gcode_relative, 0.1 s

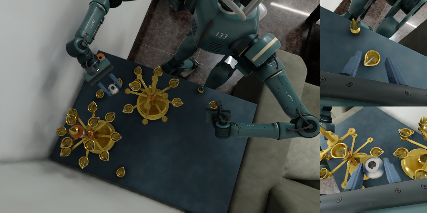R 571 -86 262, 0 76 -65, 100 -1 -1, 43. L 254 247 69, -47 -43 -77, -66 75 -1, 54. Base. Camera 596 225 1120, -13 -15 -98, -74 68 0

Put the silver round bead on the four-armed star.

T1 G91 G1 X-1.3 Y16.2 Z21.3 A0.2 B-0.1 C-1.2 S33.1
